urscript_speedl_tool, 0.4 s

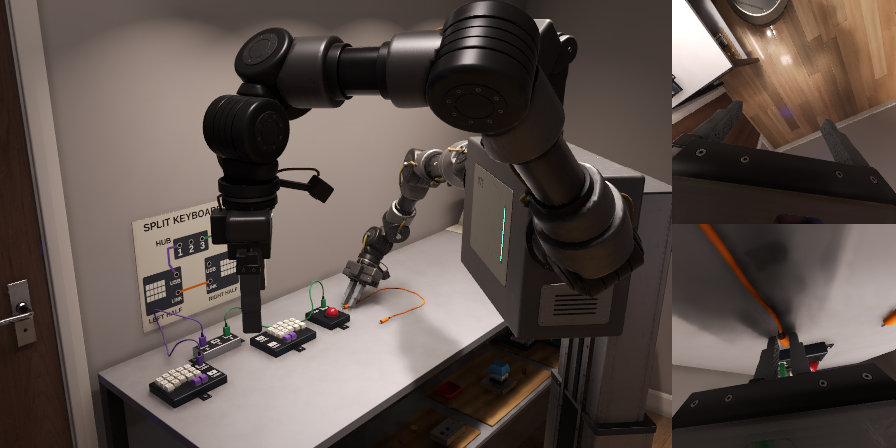R 35 800 1733, -44 76 -47, 73 0 -68, 16. L -100 321 705, 0 100 0, 7 0 -100, 110. Base. Camera 816, 0 30 95, 100 0 0

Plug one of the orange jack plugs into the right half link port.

speedl(in_tool([-0.006, 0.000, -0.007, 0.00, 0.00, 0.00]), a=5) # right
rq_move(255) # right
speedl(in_tool([0.000, 0.000, 0.000, 0.00, 0.00, 0.00]), a=5) # left
rq_move(0) # left
set_base([0.000, 0.000, 0.000])
